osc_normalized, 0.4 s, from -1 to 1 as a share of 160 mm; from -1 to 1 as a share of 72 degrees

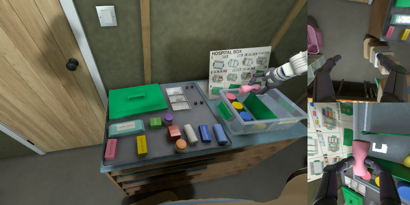R 434 -684 171, 49 -11 -87, -85 18 -50, 22, tips 0 -19 146, 0 19 147. L 368 348 385, 0 0 -100, 0 -100 0, 91, tips 0 54 146, 0 -53 147. Base. Head -18 46. Camera 95 -27 600, 66 -21 -72, -31 -95 0

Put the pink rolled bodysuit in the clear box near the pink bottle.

[0.005, -0.019, -0.272, 0.007, -0.001, 0.007, 0.69, 0.000, 0.000, 0.000, 0.000, 0.000, 0.000, 0.000, 0.000, 0.000, 0.000, 0.000, 0.000, -0.45, 0.000, 0.000, 0.000, 0.000, 0.000, 0.000, 0.000, 0.000, 0.000, 0.000, 0.000]
